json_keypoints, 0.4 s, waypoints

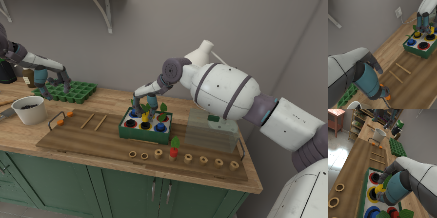R 715 -72 1076, 0 -1 -100, 34 94 -1, 23, tips 22 35 153, 34 78 155, 9 80 154. L 674 278 1152, 0 0 -100, -94 35 0, 28, tips 22 -25 153, 22 -91 155, 9 -54 93. Base. Camera 172 -193 1488, 82 6 -56, 13 -99 8
{"right": {"points": [715.5, -71.2, 1195.6, 707.6, -92.4, 1075.8, 722.3, -51.7, 1075.4], "thumb": [21.7, 35.1, 153.1], "index": [33.7, 78.2, 154.7], "middle": [9.2, 79.6, 154.4]}, "left": {"points": [674.1, 277.4, 1272.1, 651.9, 285.8, 1152.0, 696.7, 269.2, 1152.1], "thumb": [21.6, -24.6, 153.0], "index": [22.2, -91.2, 154.5], "middle": [8.8, -54.2, 92.9]}, "base": [0.0, 0.0, 0.000]}

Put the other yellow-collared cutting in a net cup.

{"right": {"points": [716.8, -70.6, 1186.5, 711.3, -84.7, 1066.6, 721.0, -58.0, 1066.4], "thumb": [22.6, 44.6, 151.2], "index": [32.8, 73.2, 153.4], "middle": [9.0, 74.7, 152.6]}, "left": {"points": [674.9, 278.0, 1271.3, 652.6, 286.4, 1151.3, 697.4, 269.6, 1151.3], "thumb": [21.7, -24.3, 153.0], "middle": [8.8, -54.3, 93.1]}, "base": [0.1, 0.2, 0.000]}
